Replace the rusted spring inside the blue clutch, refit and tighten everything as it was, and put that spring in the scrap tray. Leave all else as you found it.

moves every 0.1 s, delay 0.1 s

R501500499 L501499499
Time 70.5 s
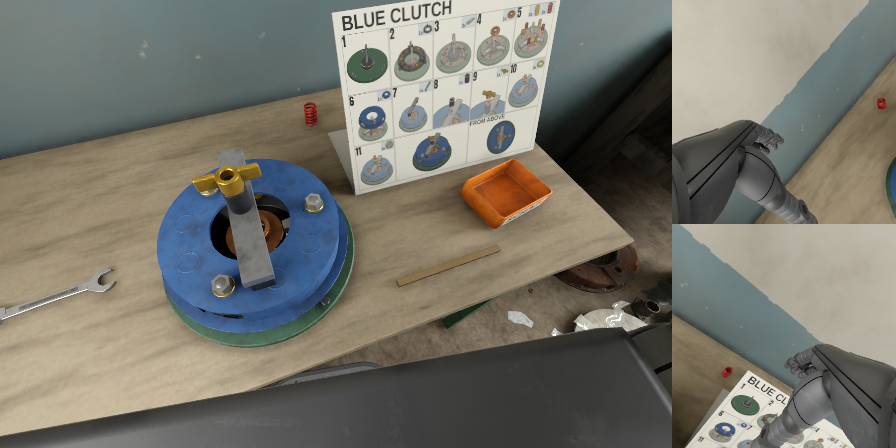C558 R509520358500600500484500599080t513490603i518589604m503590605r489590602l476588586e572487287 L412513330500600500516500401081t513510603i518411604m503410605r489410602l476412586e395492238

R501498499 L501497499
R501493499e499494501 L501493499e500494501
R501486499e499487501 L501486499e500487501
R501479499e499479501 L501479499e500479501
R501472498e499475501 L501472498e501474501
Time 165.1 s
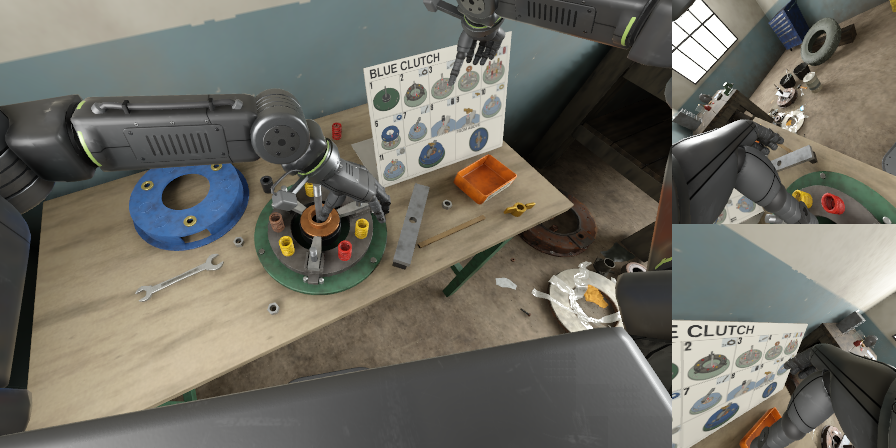C558 R563584395500600500559500581080t513490603i517587605m503590606r490590602l477588586e587531310 L506602318500600500400500500081t513511603i518411604m503410605r489410602l477412586e412549298

B547515567
B544514563
B537511554
B528508541
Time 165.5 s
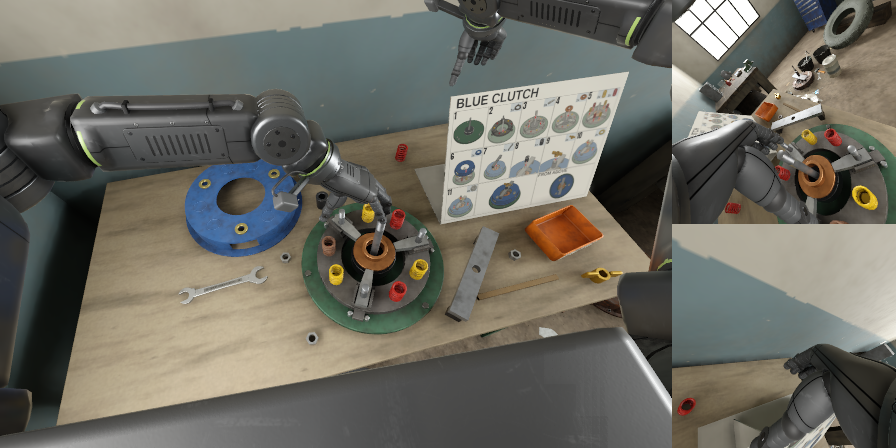C559 R564584394501600499559500581080t513490603i517587605m503590606r490590602l477588586e590531308 L507602316500600500400500500081t513511603i518411604m503410605r489410602l477412586e413549296

B517505526
hold
hold
hold
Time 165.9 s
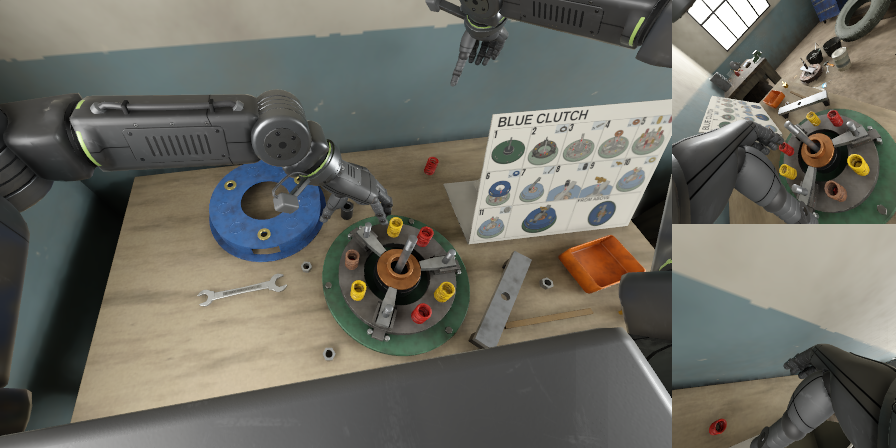C559 R564583393501600500559500580080t513490603i517587605m503590606r490590602l477588586e590531308 L507602316500600500400500500081t513511603i518411604m503410605r489410602l477412586e413549297

hold
hold
hold
hold
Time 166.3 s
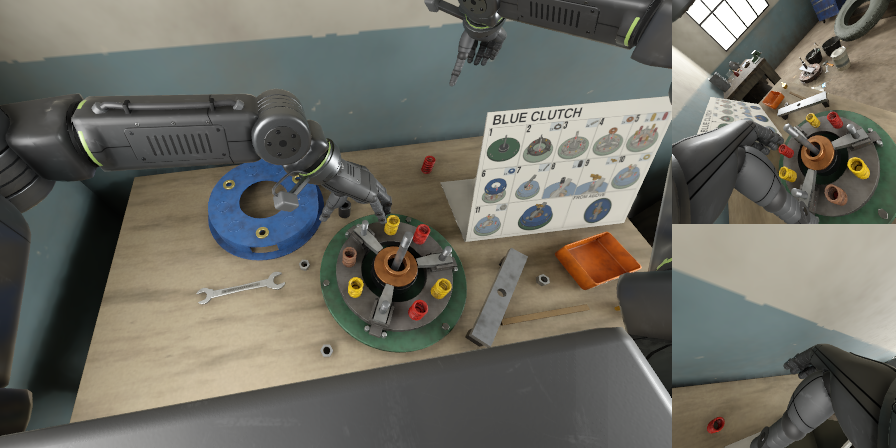C559 R564584394500600499559500581080t513490603i517587605m503590606r490590602l477588586e589531309 L506602317500600500400500500081t513511603i518411604m503410605r489410602l477412586e413549297

hold
hold
hold
hold
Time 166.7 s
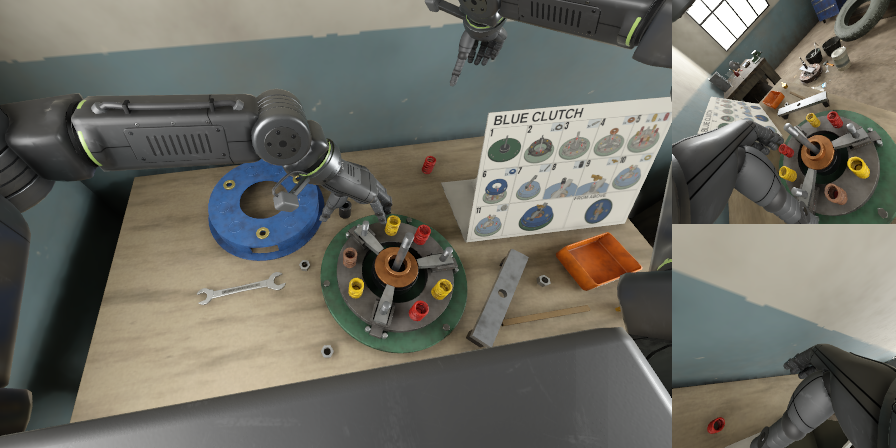C558 R564583394500600500559500581080t513490603i517587605m503590606r490590602l477588586e589531309 L506602317500600500400500500081t513511603i518411604m503410605r489410602l477412586e413549298

hold
R499501499t500501501i500499500m500499500r500499500 L499501499t500497501i500503501m500501500r500501500
R499512498t500511502i500494501m500494500r500493500l500496502 L499511498t500489501i500509501m500506500r500506500l500504503
R499526498t500517501i500489500m500488499r500488500l500491504 L499523498t500484501i500513501m500512500r500512500l500509505
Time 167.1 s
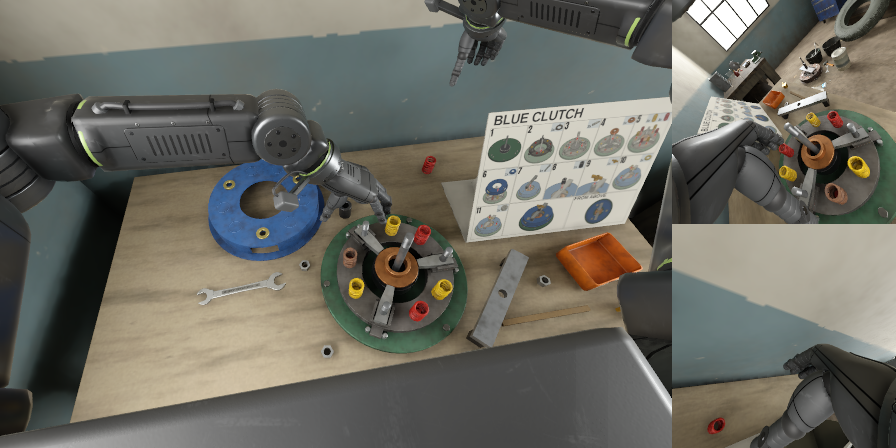C558 R564585394500600500559500581080t513493604i517583606m503588606r490587602l477587586e589532309 L506603317500600500400500500081t513507604i518415605m503412605r490412602l477413586e413550298

R499543498m500489499r500488500l500492504 L499538498i500512500m500511500r500512500
R499555498t500510500m500489500r500488500 L499547498t499490500i500511500m500511500r500512500l500508503
R499563498t499504500i500494499m500495500r500495500l500493502e493526508 L499550498i500505500m500510500r500505500l500509502e505527499
R498567498t500503500i500495500m500495500r500495500l500492502e490528509 L499547498i500504500m500505500r500505500e505524499
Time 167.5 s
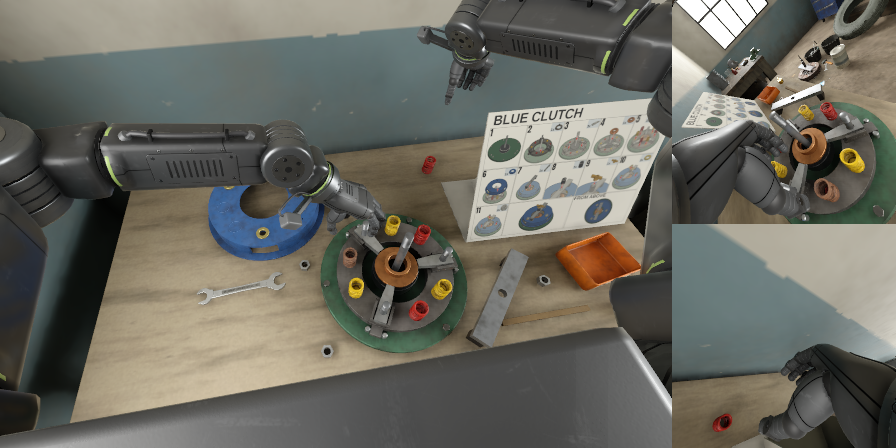C558 R564602394501600499559500581053t513508605i517574605m503574605r490573602l477577591e588539311 L506617317500600500400500500051t512492605i518429605m504427606r490426602l477425591e414558297

R498568498i500499500m500498500r500497500l500496501e487530509 L499539497t500499500i500501500m500500499r500504500
R498567497t500510499i500498500m500498500l500497500e485534509 L498530497t501492500i500504500m500501500l500501500e503513499
R499562497t499500500m500498500e484533508 L499518498t501500500i500501500m500503500e502510499
R499556498t500505500i500495500m500498500l500499500e483532507 Lt500494499i500504500e501507499
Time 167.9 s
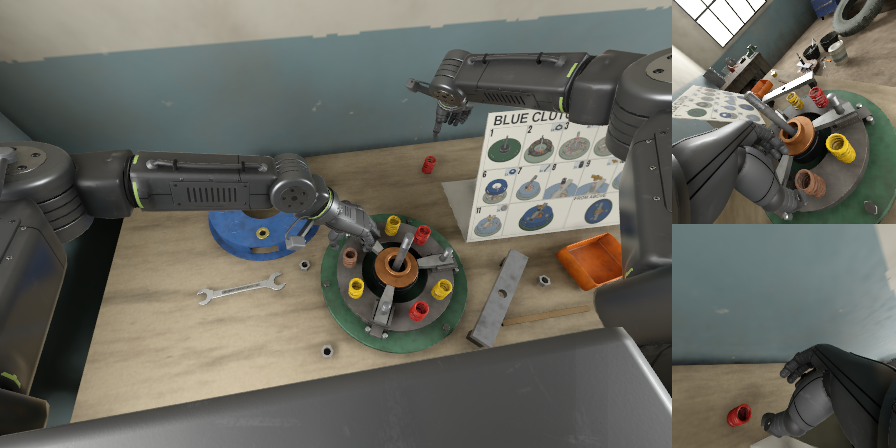C558 R563625394500600499559500581044t513514604i517570605m504572605r490570602l477571592e584549314 L506629316500600500400500500044t513487605i518432605m504429605r490430602l477429592e415563297

R499545498t500496500i500499500m500498500e485527505 Lt500503500i500499500
R499534498e487523504
R499520498t500496500e491514502
R499509498
